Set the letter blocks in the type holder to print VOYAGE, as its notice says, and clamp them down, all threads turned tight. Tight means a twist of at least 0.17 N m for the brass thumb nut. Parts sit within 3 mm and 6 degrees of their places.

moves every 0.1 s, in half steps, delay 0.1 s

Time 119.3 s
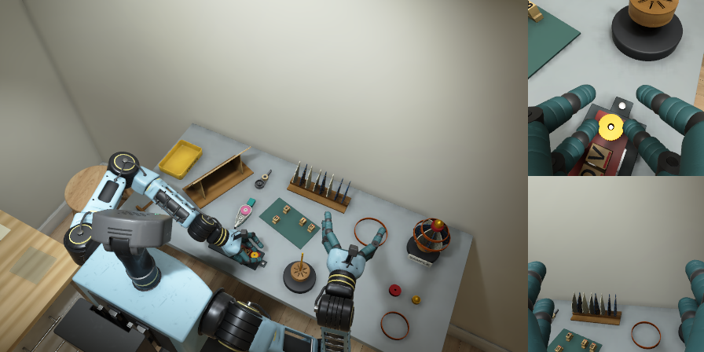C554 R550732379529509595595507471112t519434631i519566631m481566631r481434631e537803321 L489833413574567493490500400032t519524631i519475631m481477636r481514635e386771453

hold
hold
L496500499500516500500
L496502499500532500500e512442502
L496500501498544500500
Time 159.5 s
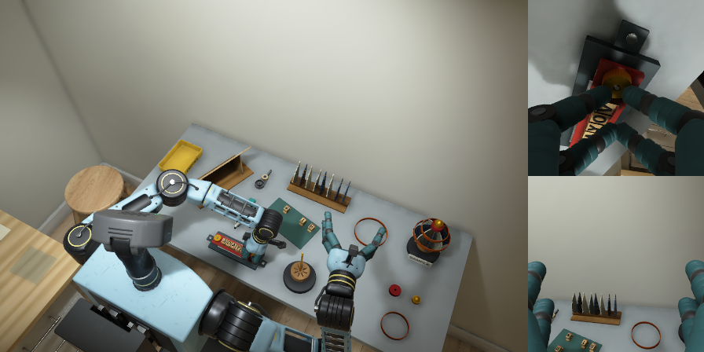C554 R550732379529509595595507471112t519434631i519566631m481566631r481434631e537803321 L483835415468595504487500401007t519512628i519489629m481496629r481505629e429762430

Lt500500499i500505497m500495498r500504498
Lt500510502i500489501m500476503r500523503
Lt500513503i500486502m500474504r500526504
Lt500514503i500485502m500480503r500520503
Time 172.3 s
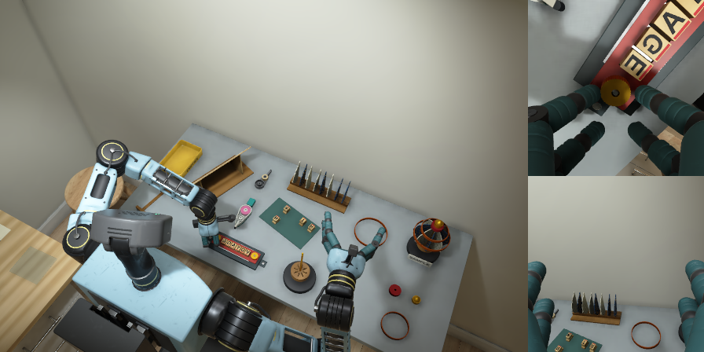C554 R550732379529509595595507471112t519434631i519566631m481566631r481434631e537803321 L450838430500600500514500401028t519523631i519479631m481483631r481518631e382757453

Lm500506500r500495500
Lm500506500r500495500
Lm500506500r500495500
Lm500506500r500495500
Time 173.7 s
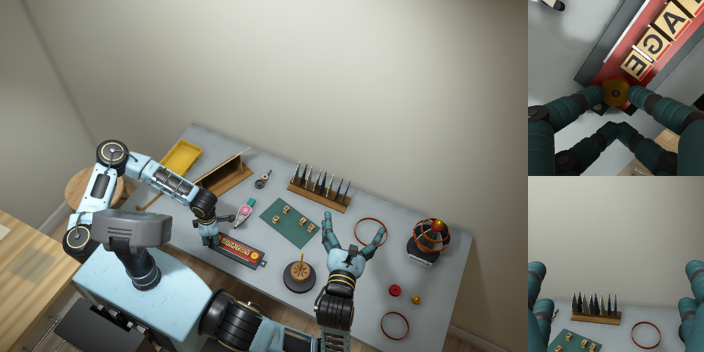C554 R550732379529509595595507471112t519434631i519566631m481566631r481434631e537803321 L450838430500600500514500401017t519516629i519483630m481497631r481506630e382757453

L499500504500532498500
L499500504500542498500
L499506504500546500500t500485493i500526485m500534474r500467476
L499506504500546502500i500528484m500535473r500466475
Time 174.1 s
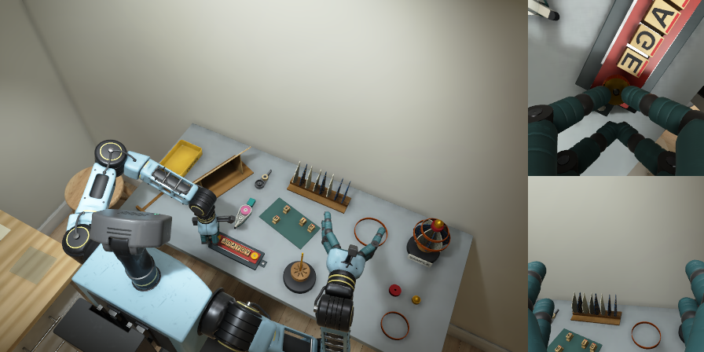C554 R550732379529509595595507471112t519434631i519566631m481566631r481434631e536803321 L450837431502600500498500400007t520512627i519488628m481497631r481506630e381757454

L500500498500492500500
hold
hold
hold
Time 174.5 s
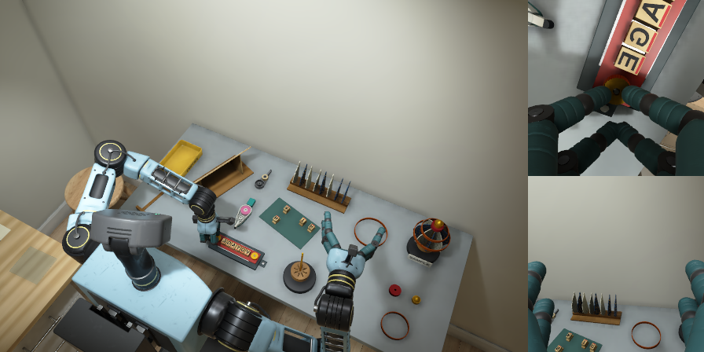C554 R550733379529509595595507471112t519434631i519566631m481566631r481434631e536804321 L450837432502600500493500400007t519512628i519489628m481497631r481506630e380758454

hold
L498504498500514502500
L498508500500526502500
L498508502500536502500
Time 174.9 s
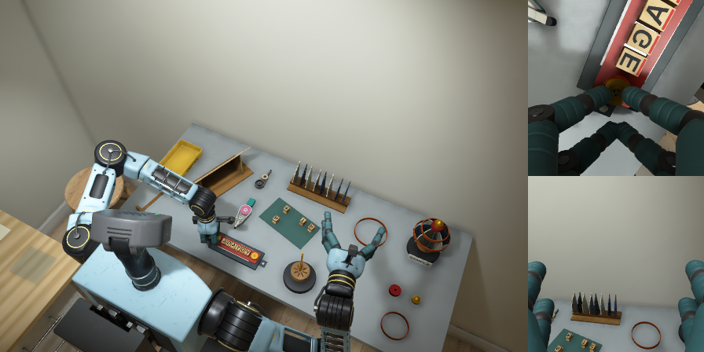C554 R550732379529509595595507471112t519434631i519566631m481566631r481434631e537803321 L450837432502600500493500400007t519512628i519489628m481497631r481506630e380758454

L498508502498538502500e508496499
L498508500498530502500e508498499
Lt498484492i500528482m500535472r500465474
hold
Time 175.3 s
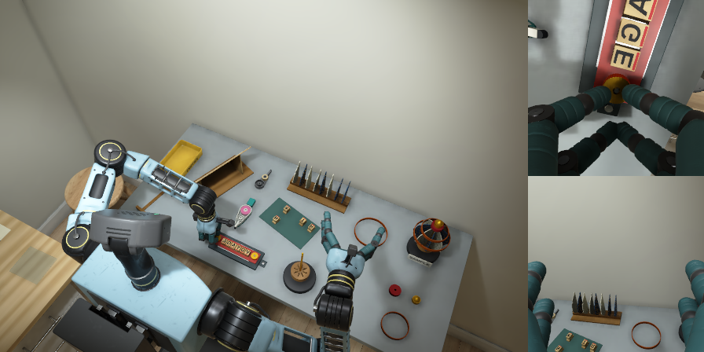C554 R550732379529509595595507471112t519434631i519566631m481566631r481434631e536803321 L450837433501600500474500403008t521512628i519488628m481497631r481506630e380757454

hold
L498500498500500500500
hold
hold
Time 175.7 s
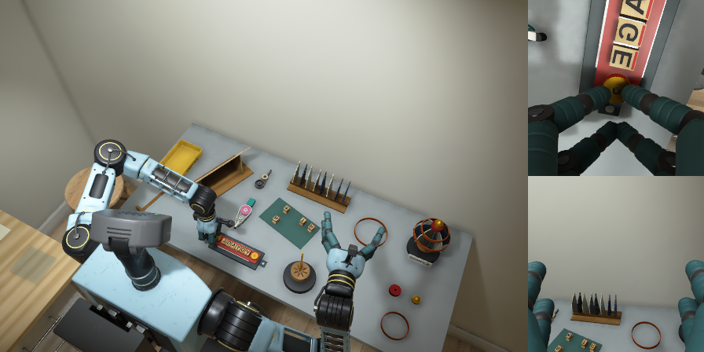C554 R550732379529509595595507471112t519434631i519566631m481566631r481434631e536804321 L450837433501600500473500404008t520512628i519488628m481497631r481506630e380757454

hold
L498500498500500500500
hold
Lm500534472r500466474
Lr500467474
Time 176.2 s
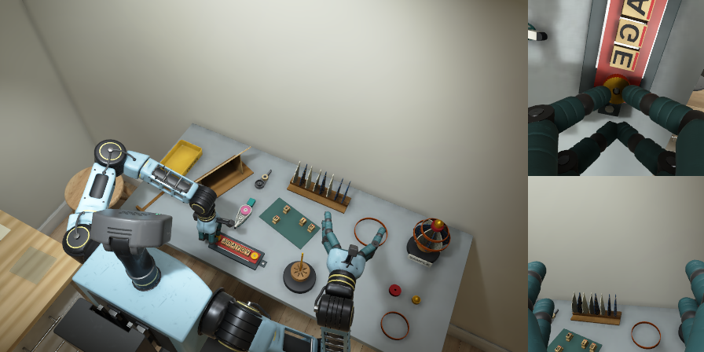C554 R550732379529509595595507471112t519434631i519566631m481566631r481434631e537803321 L450837433501600500474500403008t520512628i519488628m481497631r481506630e380757454

Lm500533472
Lt499486494i500524486m500527478r500473479
Lt499497499i500510495m500507492r500493492
Lt499508503i500493502m500482500r500516500
Lt499512503i500487503m500475502r500523502
Lt499514504i500485503
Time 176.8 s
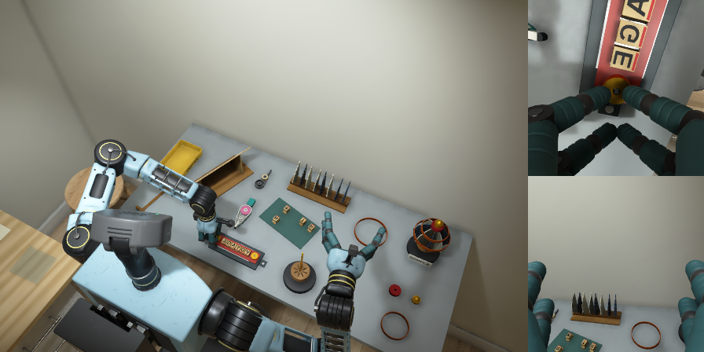C554 R550732379529509595595507471112t519434631i519566631m481566631r481434631e536803321 L450837433501600500474500403010t519514628i519487629m481490629r481512629e380757454

Lt499512502i500486502m500487501r500512501
Lt500503500i500494500m500496500r500504500
L498498500t500499500i500499500r500500501
Li500502500m500501500
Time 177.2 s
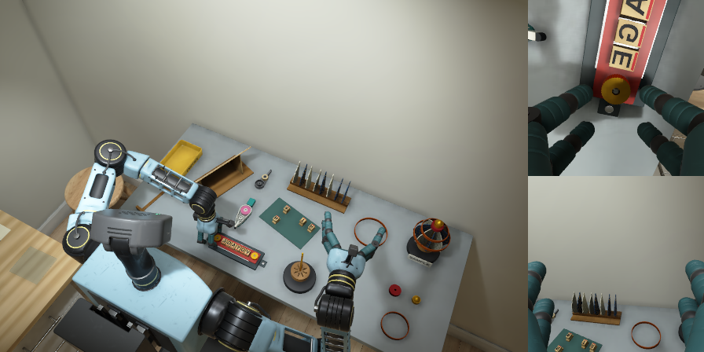C554 R550732379529509595595507471112t519434631i519566631m481566631r481434631e536803321 L450837432501600500473500404037t518527631i519473631m481473631r481528631e380757454

Lr500498500
Lm500502500
Li500501500
Lr500499500
Lt500501500i500499500m500499500r500501500
L498488498500502500500t500508500i500492500m500493500r500507500
L498472498
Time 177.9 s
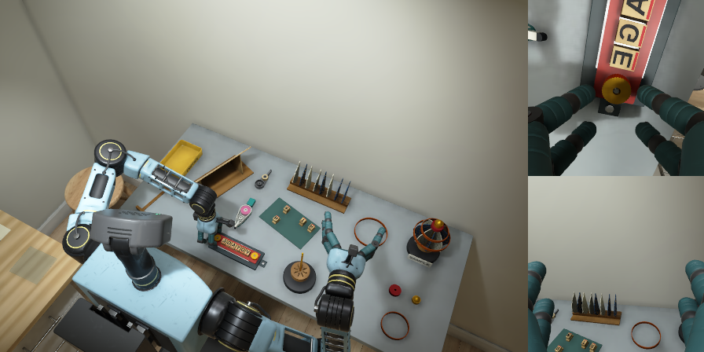C554 R550732379529509595595507471112t519434631i519566631m481566631r481434631e536803321 L450837433501600500473500404034t518525631i519475631m481474631r481526631e380757454

L494452503500498498500m500494500
L491436507499496494500
L484420518496494482500
L476400533492490467500
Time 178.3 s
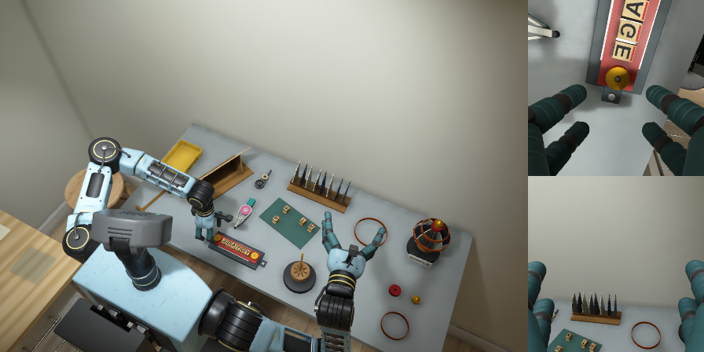C554 R550733379529509595595507471112t519434631i519566631m481566631r481434631e536803321 L450828433503600499474500403048t518533631i519468631m481468631r481532631e377754453

L466386545488484453500
L458376552486480441500e334500453
L455374554489478435500
L455374554491478429500
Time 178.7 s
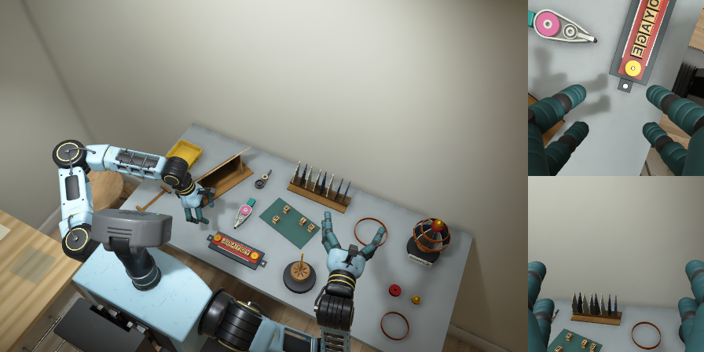C554 R550732379528509595595507471112t519434631i519566631m481566631r481434631e536804321 L445808441532595494484500401049t518533631i519468631m481467631r481533631e355752449

L455378554493478430500
L456386552496480436500
L464406545497484448500
L472428534499488464500
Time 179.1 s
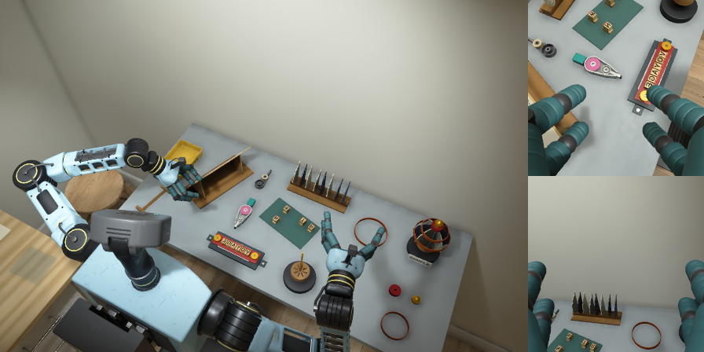C554 R550732379528509595595507471112t519434631i519566631m481566631r481434631e536804321 L438787450567574498496500400049t518533631i519467631m481467631r481533631e330757435

L483454520499494478500
L491476511
hold
hold
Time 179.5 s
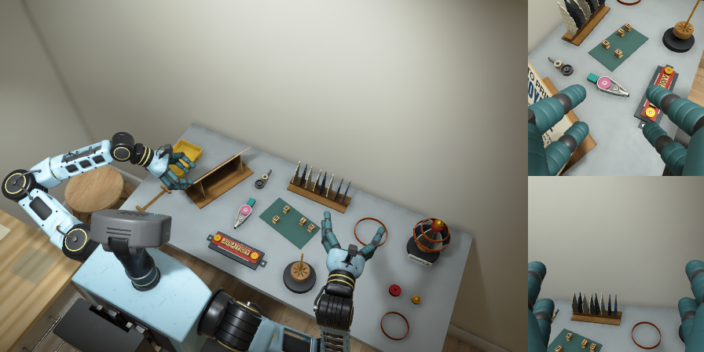C554 R550732379529509595595507471112t519434631i519566631m481566631r481434631e537803321 L435779454576565500500500400049t518533631i519467631m481467631r481533631e323759428

hold
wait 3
L501500496
hold
hold
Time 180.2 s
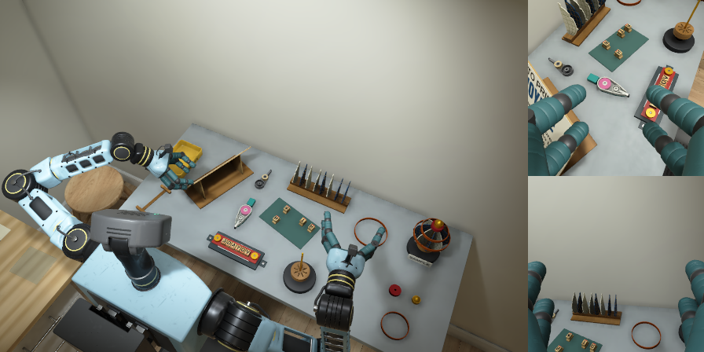C554 R550732379529509595595507471112t519434631i519566631m481566631r481434631e537803321 L436779454576565500500500400049t518533631i519467631m481467631r481533631e323759428

hold
hold
hold
hold
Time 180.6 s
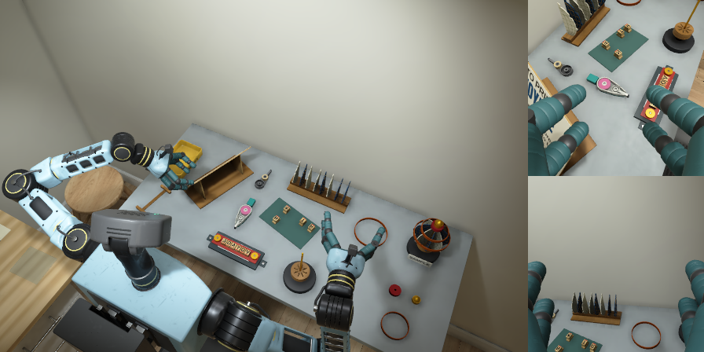C554 R550732379529509595595507471112t519434631i519566631m481566631r481434631e537803321 L436779454576565500500500400049t518533631i519467631m481467631r481533631e324759428

hold
hold
hold
hold
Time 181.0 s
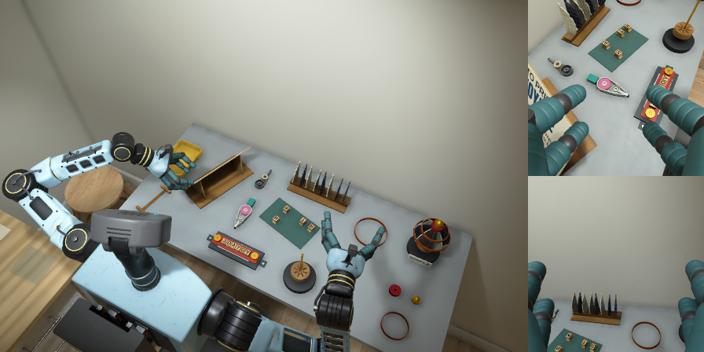C554 R550732379529509595595507471112t519434631i519566631m481566631r481434631e537803321 L436779454576565500500500400049t518533631i519467631m481467631r481533631e324759428

done
